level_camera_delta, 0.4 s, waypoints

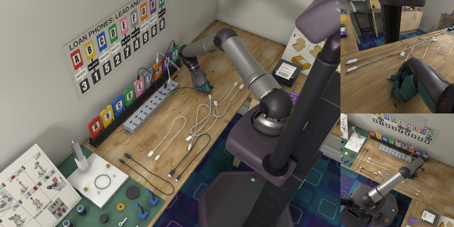R 215 1172 1173, 53 85 5, 9 0 -100, 5, tips 18 31 105, 18 59 107, 7 43 73, -10 40 65, -22 39 59. Base. Camera 1168, 0 76 65, 100 0 0

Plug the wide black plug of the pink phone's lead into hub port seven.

R500492500500500500495t500506498i501496498m500500496r500500496l501501497
